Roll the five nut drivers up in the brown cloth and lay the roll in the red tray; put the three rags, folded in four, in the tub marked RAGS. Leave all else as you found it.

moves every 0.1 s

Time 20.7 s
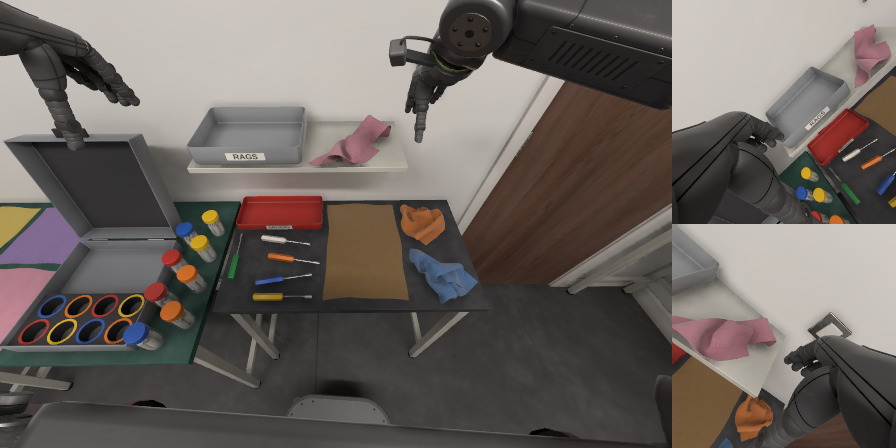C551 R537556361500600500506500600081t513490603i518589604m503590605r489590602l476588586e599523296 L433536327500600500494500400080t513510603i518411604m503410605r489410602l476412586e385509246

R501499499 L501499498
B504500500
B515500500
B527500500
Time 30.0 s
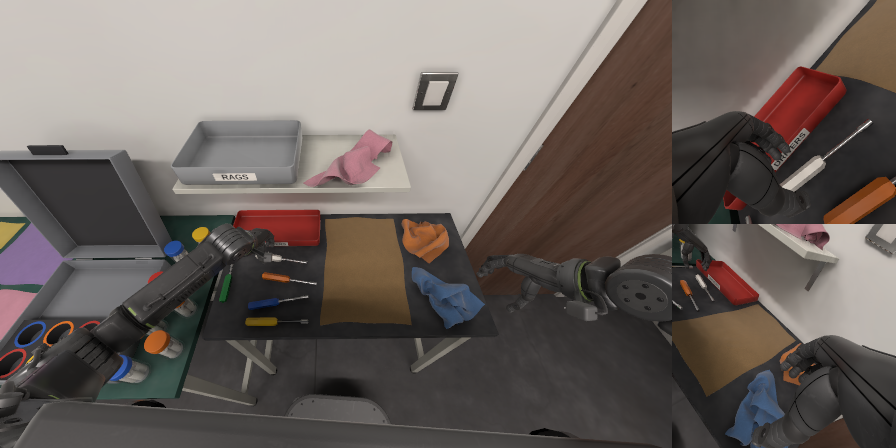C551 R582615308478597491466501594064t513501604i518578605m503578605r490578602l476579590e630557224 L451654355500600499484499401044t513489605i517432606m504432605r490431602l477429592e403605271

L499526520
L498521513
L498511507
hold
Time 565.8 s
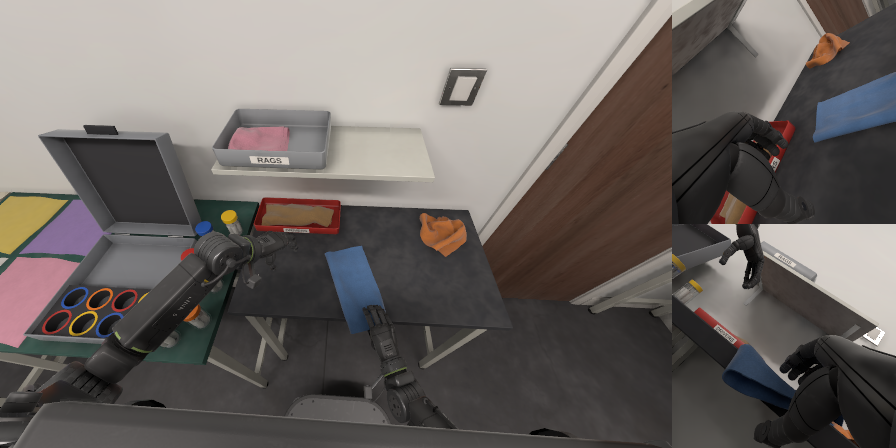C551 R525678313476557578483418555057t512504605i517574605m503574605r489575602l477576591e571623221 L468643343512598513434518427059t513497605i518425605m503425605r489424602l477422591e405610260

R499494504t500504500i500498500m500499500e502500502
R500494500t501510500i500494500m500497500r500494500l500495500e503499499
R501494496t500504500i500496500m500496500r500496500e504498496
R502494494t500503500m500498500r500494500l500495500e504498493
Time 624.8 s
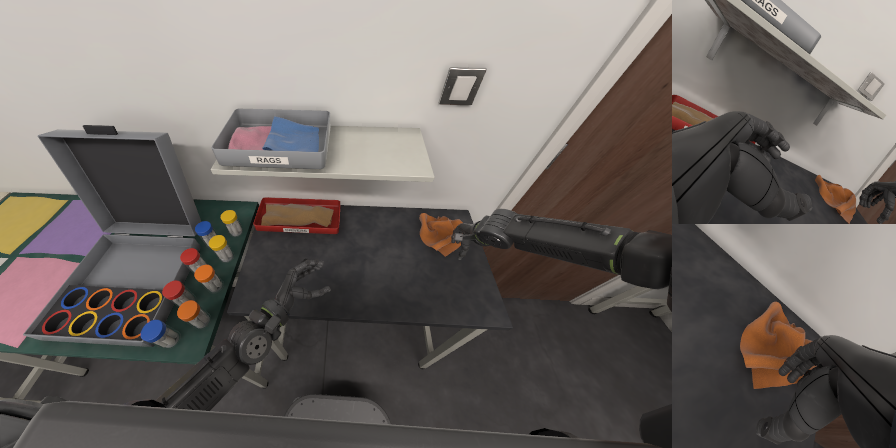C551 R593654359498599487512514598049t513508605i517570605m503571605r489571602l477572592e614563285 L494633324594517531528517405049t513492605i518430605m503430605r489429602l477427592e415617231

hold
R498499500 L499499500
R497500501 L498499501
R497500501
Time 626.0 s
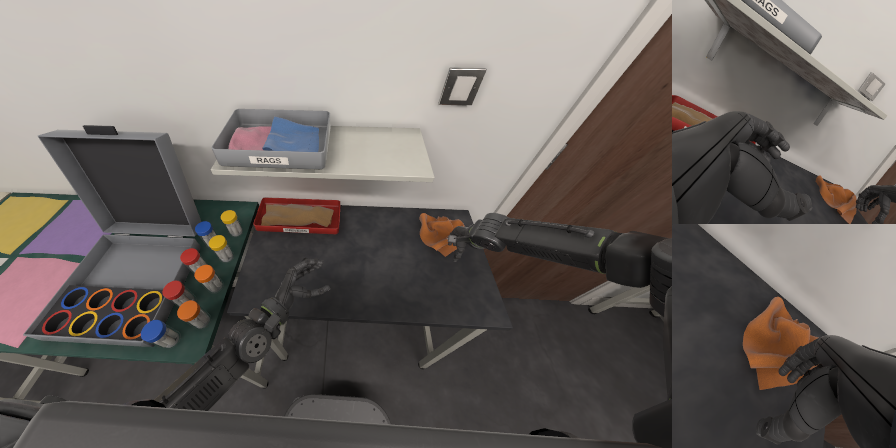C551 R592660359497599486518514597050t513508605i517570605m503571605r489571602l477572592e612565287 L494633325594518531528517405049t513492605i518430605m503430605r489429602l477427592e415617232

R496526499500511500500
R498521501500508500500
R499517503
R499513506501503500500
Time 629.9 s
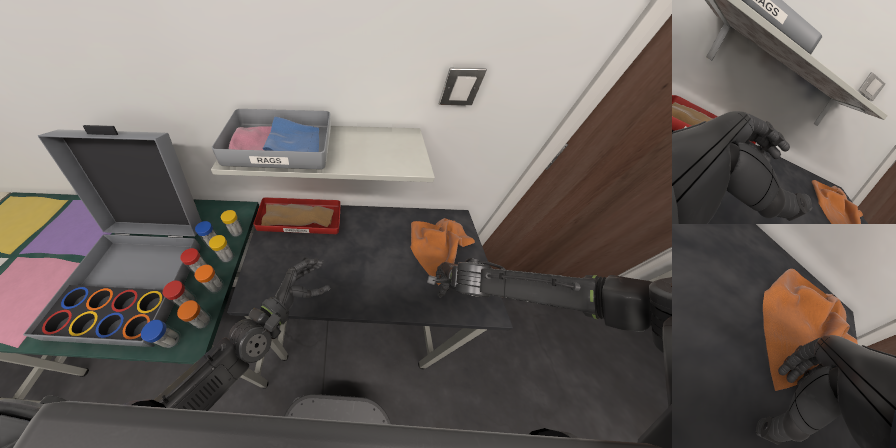C551 R580672336496599487525513596050t513508605i518570605m504571606r489571602l477572592e615575279 L494633325594517531528517405049t513492605i518430605m503430605r489429602l477427592e415617232

R493501484499498500500m499500500
R493501483e502500497
R494501484e502499497
R494501484500499501500e503499496
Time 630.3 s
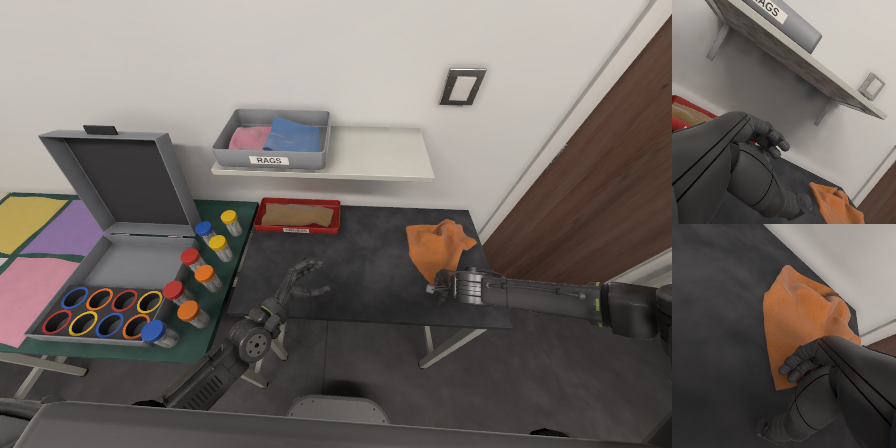C551 R578672331497599487524513596050t513508605i518570605m503570605r489571602l477572592e617575278 L494633325594517531528517405049t513492605i518430605m503430605r489429602l477427592e415617232

R493501484499498501500
R493501484
R493501484m500501500
R494501484500499500500
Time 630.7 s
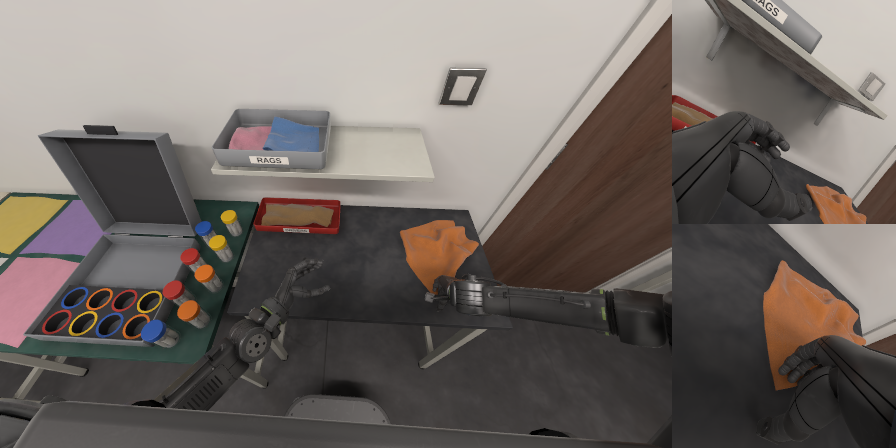C551 R576672327497599487522513597050t513508605i518570605m503571605r489571602l477572592e618575276 L494633325594517531528517405049t513492605i518430605m503430605r489429602l477427592e415617232

R494501484
R494501484500498500500m501500500
R493501484i499500500
R493501484
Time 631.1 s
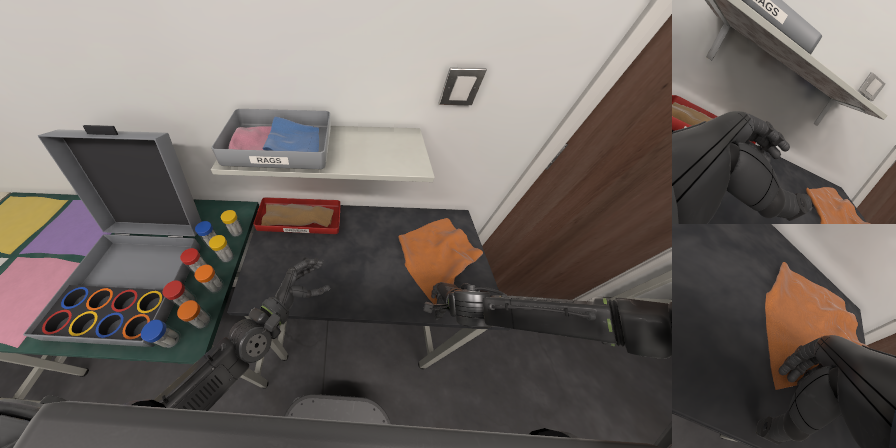C551 R573672321497599488520513597050t513508605i517571605m504571605r489571602l477572592e619576273 L494633325594517531528517405049t513492605i518430605m503430605r489429602l477427592e415617232

R493501484499499500500m500500501
R493501484
R496501489499499500500
R498501493
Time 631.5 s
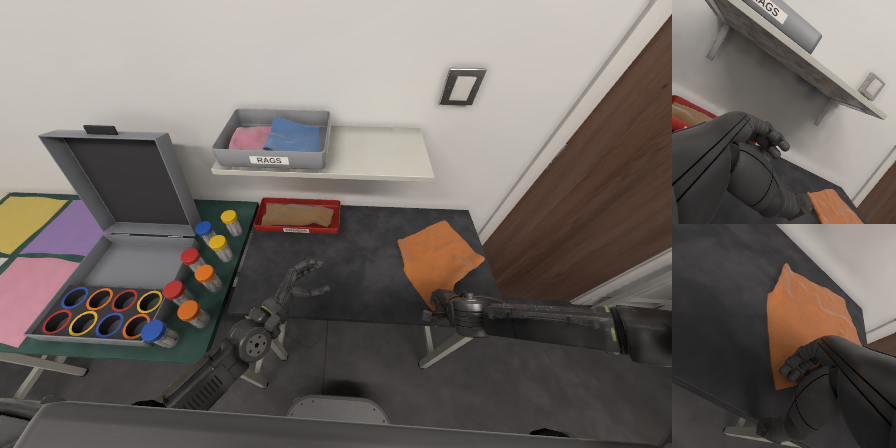C551 R571672317497599487519513597050t513508605i517571605m504571605r489571602l477572592e619577272 L494633325594517531528517405049t513492605i518430605m503430605r489429602l477427592e415617232

Ri501499501
Rm500499501
Ri501499500
hold
Re501508491
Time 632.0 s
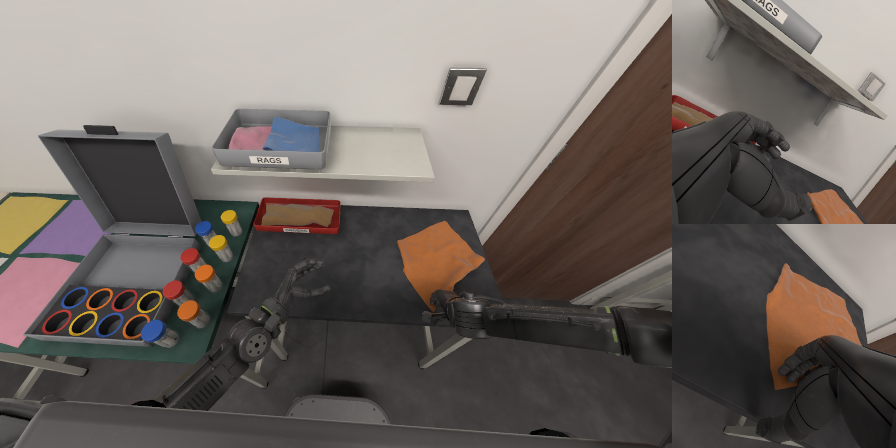C551 R571672316497599487519513597049t513508605i518570606m504570606r489571602l477572592e619576272 L494633325594517531528517405049t513492605i518430605m503430605r489429602l477427592e415617232

R499502499m499500500e502516481
Re502522473
Ri500501500m500501500e500524471
Re499524470
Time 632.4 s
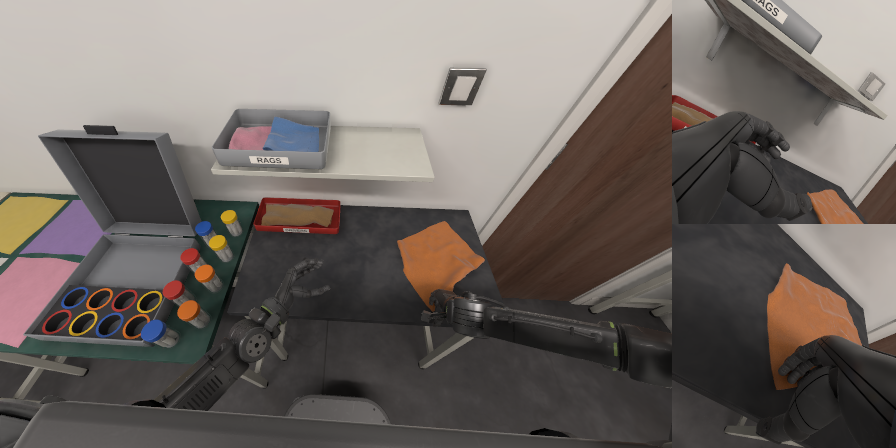C551 R571672316497599487519514597049t513508605i518570605m503570605r489571602l477572592e620583264 L494633325594517531528517405049t513492605i518430605m503430605r489429602l477427592e415617232

Re497524470
Re494525470
Rm500502500e491526469
Ri500501500e488527468
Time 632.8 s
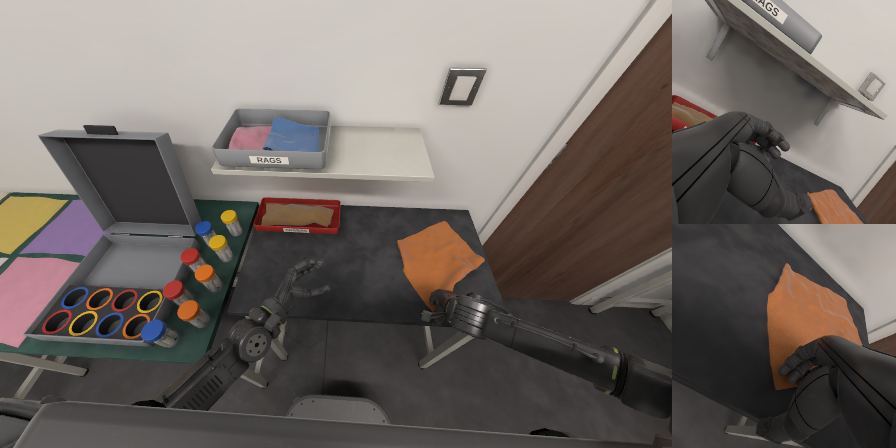C551 R571672317497599487519514597049t513508605i518570605m503570605r489571602l477572592e618592254 L494633325594517531528517405049t513492605i518430605m503430605r489429602l477427592e415617232

Re484529467
Re480531466
Rm501501501e474533465
Ri500501500e467535465
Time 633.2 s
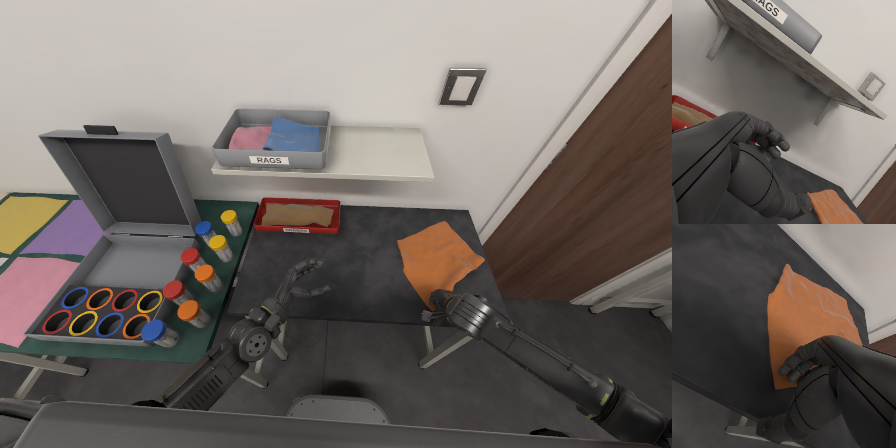C551 R571672317497599487519514597050t513508605i518570605m503571605r489571602l477572592e612602242 L494633325594518531528517405049t513492605i518430605m503430605r489429602l477427592e415617232

Re460535465
Re453535467
R501501498e446534470
Re439533474
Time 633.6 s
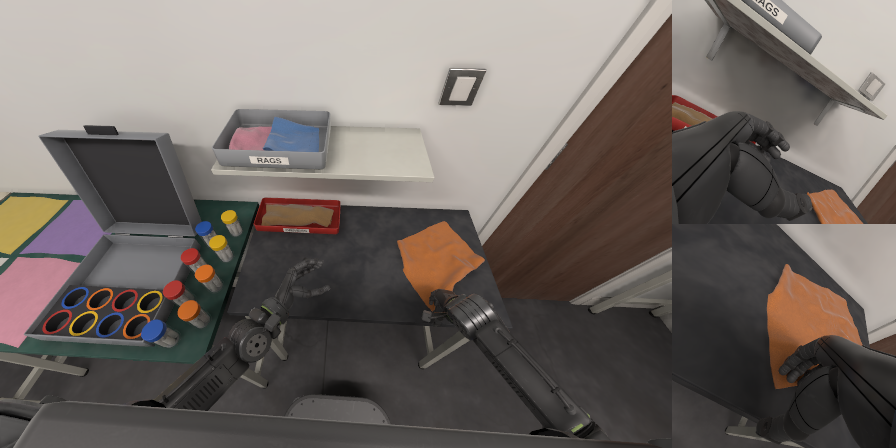C551 R571672317497599487519514597050t513508605i518571605m504570605r489571602l477572592e596614231 L494633325594517531528517405049t513492605i518430605m503430605r489429602l477427592e415617232

Rm500502500e433530480
Re439522487
Rm499502500
Ri500499500
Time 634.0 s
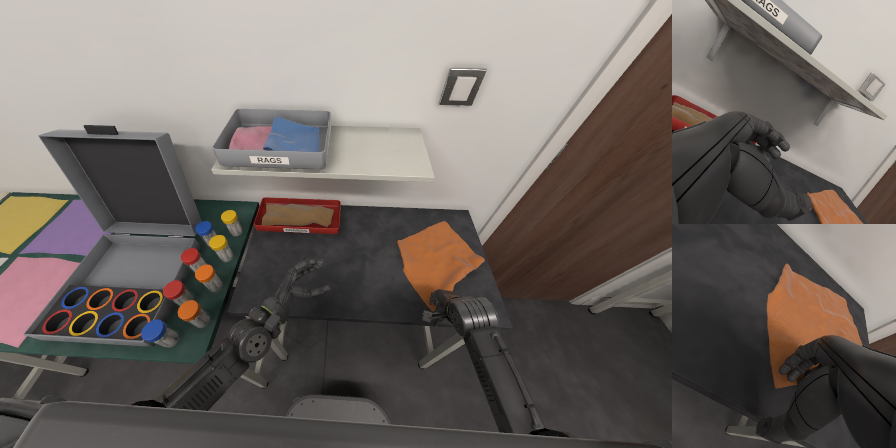C551 R571672317497599487519513597050t513508605i518571605m504571605r489571602l477572592e577623225 L494633325594517531528517405049t513492605i518430605m503430605r489429602l477427592e415617232

hold
hold
R500499500
R500497501
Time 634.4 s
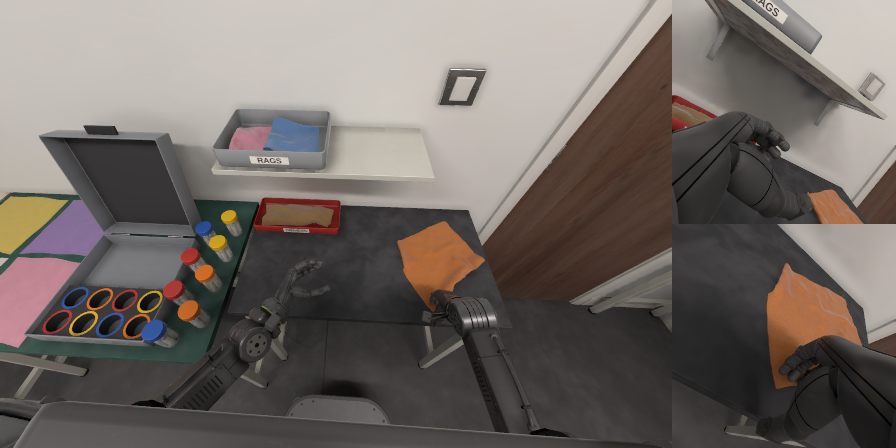C551 R571672316497599487519513597050t513508605i518571605m503571605r489571602l477572592e576623225 L494633325594517531528517405049t513492605i518430605m503430605r489429602l477427592e415617232

R500497506
R501498509m500499500
R501500508
R501501504
